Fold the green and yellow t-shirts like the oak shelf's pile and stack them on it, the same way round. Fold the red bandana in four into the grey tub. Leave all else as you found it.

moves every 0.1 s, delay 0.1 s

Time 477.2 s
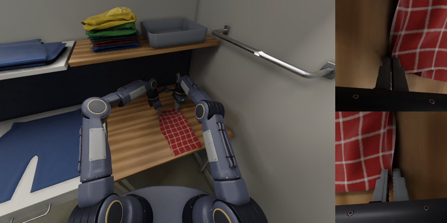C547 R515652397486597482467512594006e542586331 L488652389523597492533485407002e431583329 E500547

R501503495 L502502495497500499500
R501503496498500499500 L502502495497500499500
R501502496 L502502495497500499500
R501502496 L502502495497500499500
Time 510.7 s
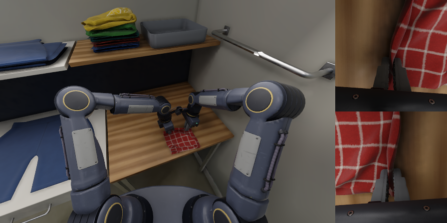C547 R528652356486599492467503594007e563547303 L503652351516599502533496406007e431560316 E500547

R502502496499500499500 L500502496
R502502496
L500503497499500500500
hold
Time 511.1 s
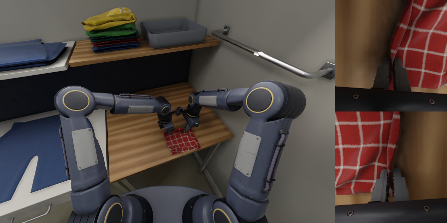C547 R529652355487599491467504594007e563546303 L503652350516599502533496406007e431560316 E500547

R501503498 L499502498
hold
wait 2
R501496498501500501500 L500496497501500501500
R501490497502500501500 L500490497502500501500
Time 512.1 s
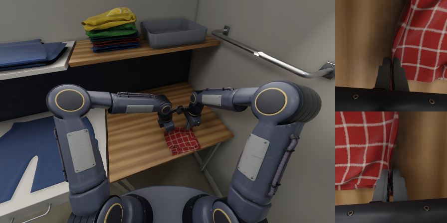C547 R529646354485599495467500595005e565544298 L504646349515599506533501406003e431556312 E500547

R500484498503499501500 L500484497503500502500
R500485498503500501500 L500485497503500502500
R500490498 L501490498
R500496499
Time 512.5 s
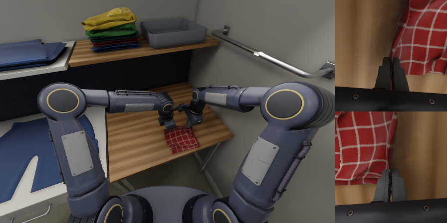C547 R529640354484599499467496594003e566541294 L504640348513599509533505406003e432552309 E500547

hold
hold
R501491496502500501500 L501491494502501500500
R502482493504500502500 L503482489504501501500
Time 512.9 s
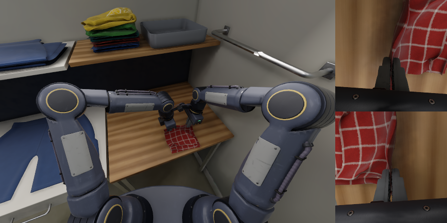C547 R529640353484599499467495594003e567541293 L504640348513599510533505406003e432552308 E500547

R503476491505500502500 L504476486505500501500
R502477492504500501500 L504477488504500501500
R502477494504500501500 L502478490504500501500
R501476495504500501500 L502476492504500501500
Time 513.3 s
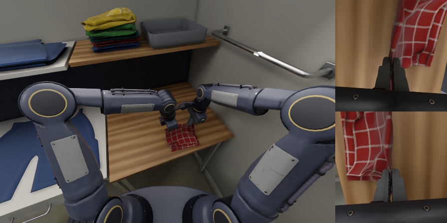C547 R530631351482598505467489594003e570537285 L505631343512598515533511406003e432547302 E500547

R501475495504500502500 L502475493504500502500
R500475497504500502500 L501475496504500502500
R500475498506500502500 L501475497506500502500
R499474499507500502500 L500474499508500502500e499493488
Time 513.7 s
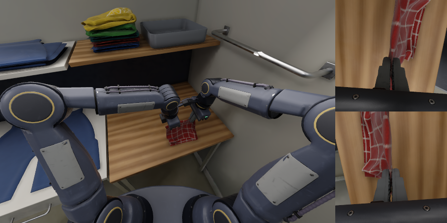C547 R531621349479597511468483593003e572535277 L506621341509597521532517407003e432543297 E500547

R499473499508500503500 L499473499509500503500
R499473500509500503500 L499473500508500503500
R499473500509500503500 L499472500508500503500
R498472500509500503500 L498472500509500503500
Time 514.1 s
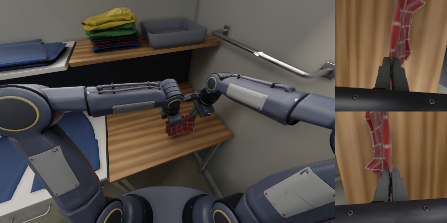C547 R530609349475594523469470590003e575533268 L506609341506594533531530410003e432539291 E500547

R498472502508500503500 L497473501509500503500
R498470502509500503500 L498471501509500503500
R497471503508500503500 L497471503508500503500
R497470503509500503500 L497470503508500503500
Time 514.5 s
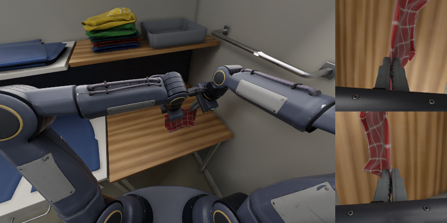C547 R530598350472590534470458586003e577533260 L505598342502590544530542414003e433537285 E500547

R496469504509500503500 L496469505509500503500
R497471504508500503500 L496471505509500503500
R498481502505500502500 L497481503
R499493501
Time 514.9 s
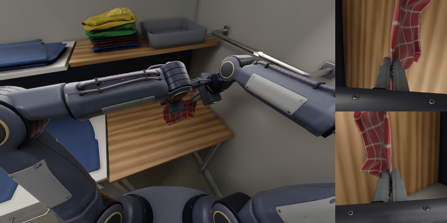C547 R529586352468584544472447580003e578533255 L504586344498584554528553420003e433535282 E500547

hold
hold
hold
hold
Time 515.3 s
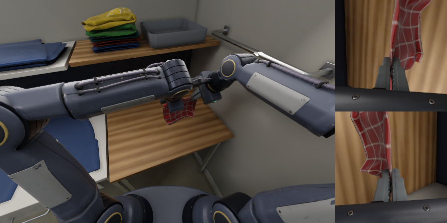C547 R529585353468584544472447580003e578533255 L504585344498584555528553420003e433535281 E500547

hold
hold
hold
R500498499 L500498499
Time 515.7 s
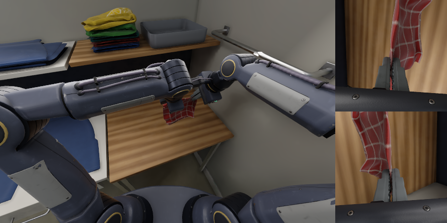C547 R529585353468584544472447580003e578533255 L504585344498584555528553420003e433535281 E500547

R499494499e500495500 L500494499e499496502
R499489499e500489500 L500489499e499490502
R500484499e500483500 L499484499e500483501
R500479498e500480500 L499479499e500480500
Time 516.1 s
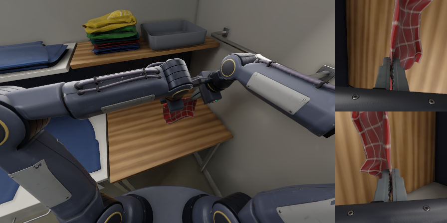C547 R529585353468584544472447580003e578534255 L504585344498584555528553420003e433536282 E500547

R499474499e500479500 L500475499e500479500
R499471499e500478500 L500471499e500478500
R500475499e500478500 L500475499e500478500
R500478499e500478500 L499478499e500478500
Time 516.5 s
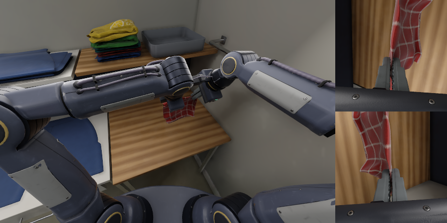C547 R528584352468584544472447580003e578533255 L504584344498584555528553420003e433535282 E500547

R500479499e500478500 L499479499e500478500
R499477499e500478500 L499477499e500478500
R499477499e500479500 L500477499e500479500
R499478499e500479500 L500478499e500479500
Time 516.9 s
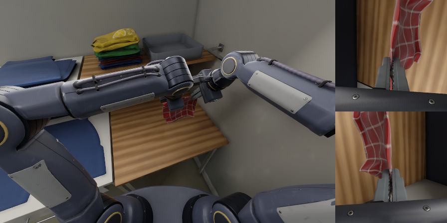C547 R528583352468584544472447580003e578534254 L504583344498584555528553420003e433536282 E500547

R500480499e500479500 L499480499e500479500
R500478499e500478500 L499478499e500478500
R500477499e500478500 L499477499e500478500
R499477499e500478500 L500477499e500479500
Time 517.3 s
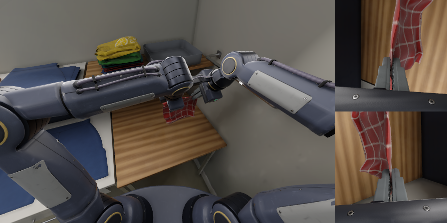C547 R529584352468584544472447580003e578534254 L504583344498584555528553420003e433536281 E500547

R499478499e500478500 L500479499e500479501
R499479499e500479500 L500480498e500479501
R500478499e500479500 L499478499e500479500
R500478499e500478500 L499477499e500478499
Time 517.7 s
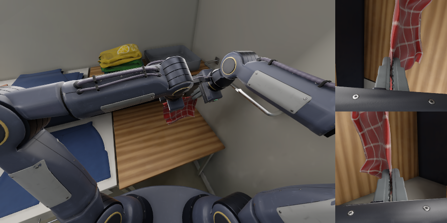C547 R528584353468584544472447580003e578534254 L504584344498584555528553420003e433536282 E500547

R500479498e500479500 L500479499e500479500
R500479499e500479500 L500479498e500479500
R500478499e500479500 L500478499e500479500
R499479499e500478501 L499479499e500479500
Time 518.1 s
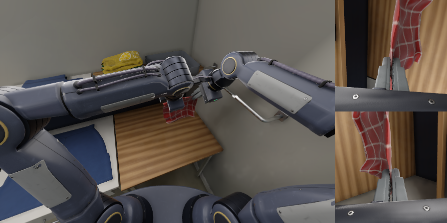C547 R529584352468584544472447580003e578534254 L504584344498584555528553420003e433536281 E500547

R499482499e500478500 L499482499e500479501
R499487499e500481501 L499487499e500482501
R499492498e500489500 L500493499e500490501
hold
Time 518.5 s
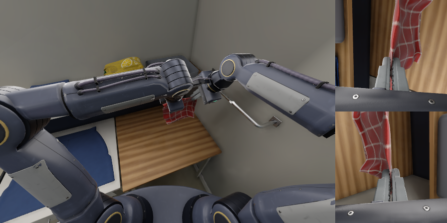C547 R528585353468584544472447580003e578533255 L504585344498584555528553420003e433535282 E500547

hold
L499498498
R500499499
hold
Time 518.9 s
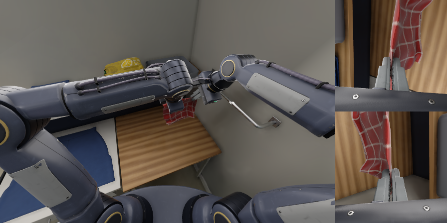C547 R528585352468584544472447580003e578533254 L504585344498584555528553420003e433535282 E500547

B503498502
B512492510
R500499500 B526483521
B538476531
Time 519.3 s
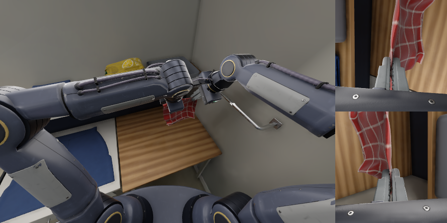C547 R529585353468583545472447580003e579533254 L504585344498584555528553420003e433535282 E500547

B545472536
B544473536
B536477530
B522486519
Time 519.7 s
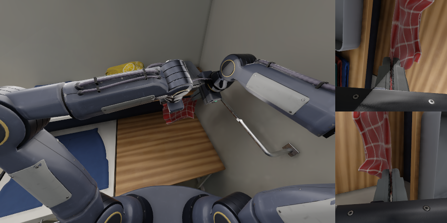C547 R528586352468584544472447580003e577533251 L503586344498584554528553420003e431535280 E500547

L497497494
hold
hold
hold
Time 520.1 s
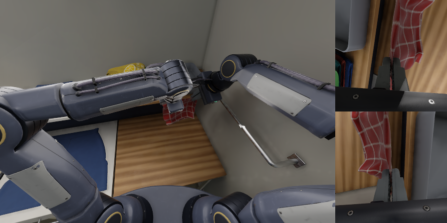C547 R528585352468583545472447580003e579533254 L503585343498584555528553420003e432535281 E500547

hold
hold
hold
hold
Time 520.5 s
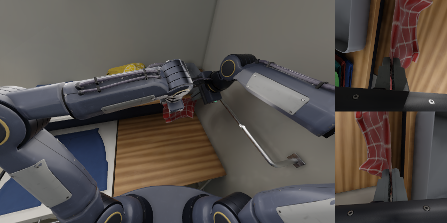C547 R529585352468584544472447580003e578533254 L504585344498584554528553420003e433535282 E500547

hold
hold
hold
hold
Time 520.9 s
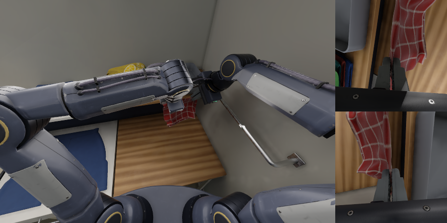C547 R528585352468584544472447580003e578533254 L504585344498584555528553420003e433535282 E500547

hold
hold
hold
hold
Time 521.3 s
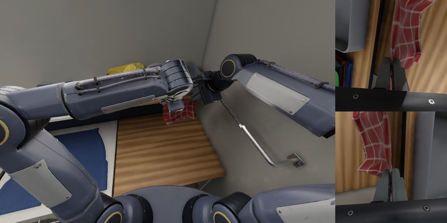C547 R528585352468584544472447580003e578533254 L504585344498584555528553420003e433535282 E500547

hold
hold
hold
hold
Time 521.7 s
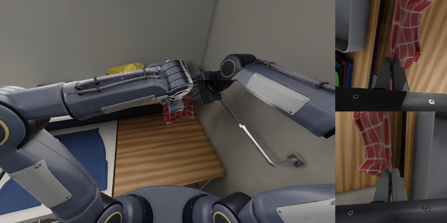C547 R529585352468584544472447580003e578533254 L504585344498584555528553420003e433535282 E500547

hold
hold
hold
hold
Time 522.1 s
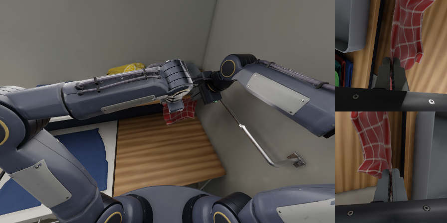C547 R529585352468584544472447580003e578533254 L504585344498584555528553420003e433535282 E500547

hold
hold
hold
hold
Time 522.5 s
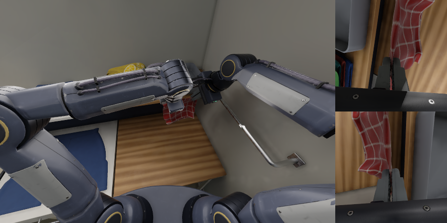C547 R529585352468584544472447580003e578533254 L504585344498584555528553420003e433535282 E500547

hold
hold
hold
hold
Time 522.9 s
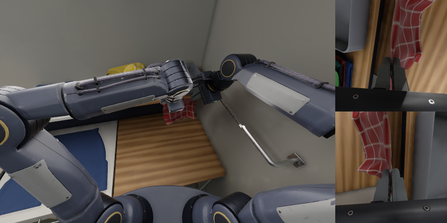C547 R529585352468584544472447580003e578533254 L504585344498584555528553420003e433535282 E500547

hold
hold
hold
hold
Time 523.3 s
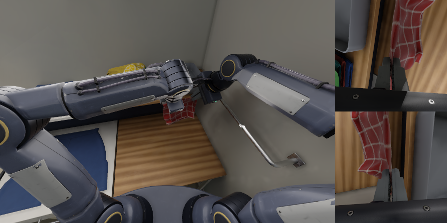C547 R529585352468584544472447580003e578533254 L504585344498584555528553420003e433535282 E500547

hold
hold
hold
hold
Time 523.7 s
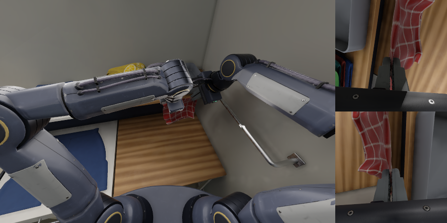C547 R529585352468584544472447580003e578533254 L504585344498584555528553420003e433535282 E500547

hold
hold
hold
hold
hold
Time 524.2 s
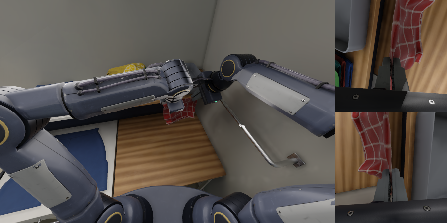C547 R529585352468584544472447580003e578533254 L504585344498584555528553420003e433535282 E500547

hold
hold
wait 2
R504479501505502501500 L504479502505502501500
R509460503511504503500 L509460505511504503500
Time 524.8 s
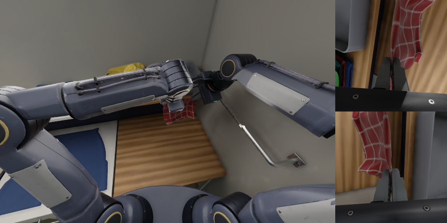C547 R529585352468584544472447580003e578533254 L504585344498584555528553420003e433535282 E500547

R511452504513505504500 L511452507513505504500
R511455507513505503500 L510456511514505504500
R509461511513505503500 L509461517514505504500
R507467513513505504500 L507467519513505503500
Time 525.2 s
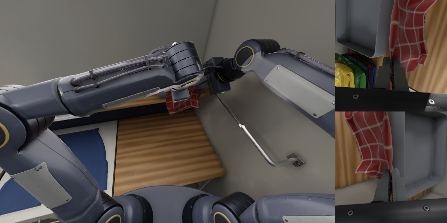C547 R533568355468574559480434572003e580534248 L508568348498574568520566428003e436534281 E500547

R507473514513505503500 L507474520512504503500
R507479516511504503500 L505480521512503503500
R505484523510502502500 L505484527510502502500
R503487531508501502500 L503486533508501501500
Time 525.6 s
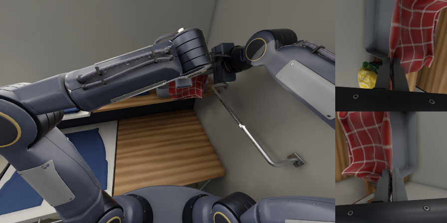C547 R536557361469561573487421560003e581534246 L511557356499561579512579440003e439534283 E500547

R502489540508500501500 L502489539508500501500
R500490544508500501500 L500490542508500502500e510508520
R498492544508500501500 L498493542507500502500
R497495543507500502500 L496495542507500501500
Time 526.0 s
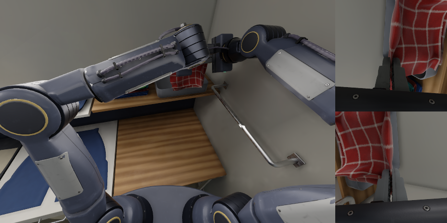C547 R537553375468553578489416553003e578533256 L512553370499553585511584447003e443537289 E500547

R496498541506500502500 L495497541506500501500
R494499539504500501500 L494499539505500501500
R494500538503500500500 L494500538
R493501538503500500500 L493502538503500500500
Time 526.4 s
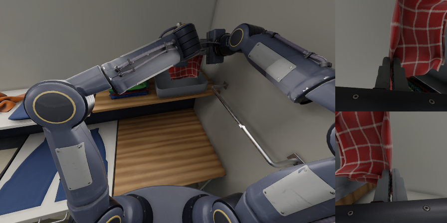C547 R536551395467545583491411545003e574534271 L511551390498545589509589455003e447541297 E500547

R493502537504501501500 L493503537503500500500
R493504537 L493503537503500500500
R493505535503500501500 L493504535503500500500e508517521
R492506534 L493506534
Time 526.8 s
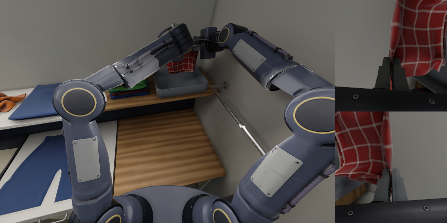C547 R533553411467542585492410542003e570538285 L508553406497542591509590458003e451546304 E500547

R492511533 L492512533502500501500
R493517531 L493517531
R493523530 L493523530
R494525528501500500500 L493525528
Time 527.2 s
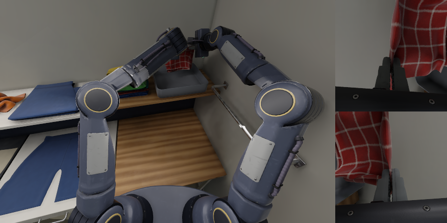C547 R531558425467541585492409541003e566544299 L505558420497540592508591460003e454553311 E500547

R496516516 L495516516
R499505504 L498505504
hold
hold
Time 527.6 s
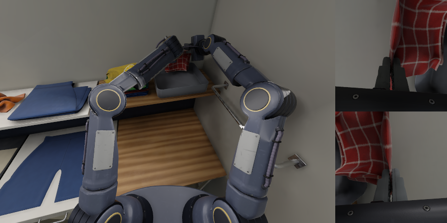C547 R529565433467540585492409540003e564550306 L504565428497540592508591460003e456558315 E500547

R499500499
hold
R499500500
R498499499
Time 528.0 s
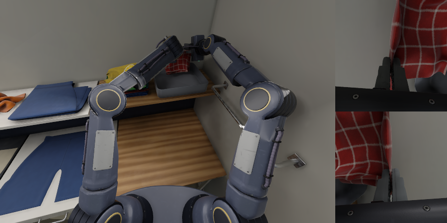C547 R529565433467540585492409540003e564550306 L504565428497540592508591460003e456558316 E500547

hold
hold
hold
hold
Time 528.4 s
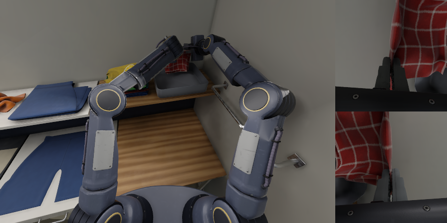C547 R529565434467540585492409540003e564550307 L504565428497540592508591460003e456558316 E500547

hold
hold
hold
hold
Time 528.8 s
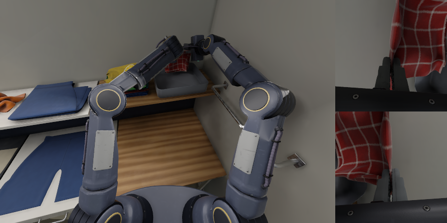C547 R529565434467540585492409540003e564550307 L504565428497540592508591460003e456558316 E500547

hold
hold
hold
hold
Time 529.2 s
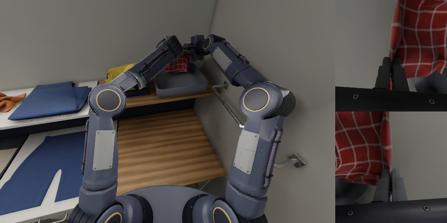C547 R529565434467540585492409540003e564550307 L504565428497540592508591460003e456558316 E500547

hold
hold
hold
hold
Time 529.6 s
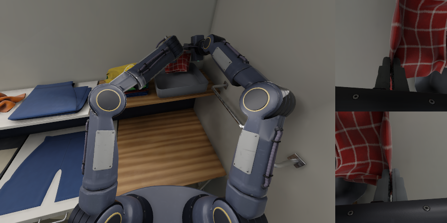C547 R529565434467540585492409540003e564550307 L504565428497540592508591460003e456558316 E500547

hold
hold
hold
hold
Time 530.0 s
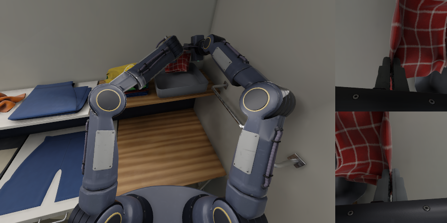C547 R529565434467540585492409540003e564550307 L504565428497540592508591460003e456558316 E500547

hold
hold
hold
hold
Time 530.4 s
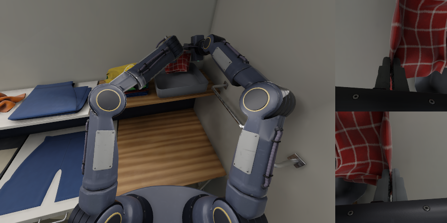C547 R529565434467540585492409540003e564550307 L504565428497540592508591460003e456558316 E500547

hold
hold
hold
hold
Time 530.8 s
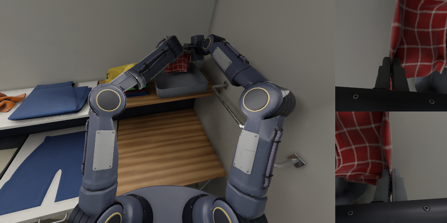C547 R529565434467540585492409540003e564550307 L504565428497540592508591460003e456558316 E500547

hold
hold
hold
hold
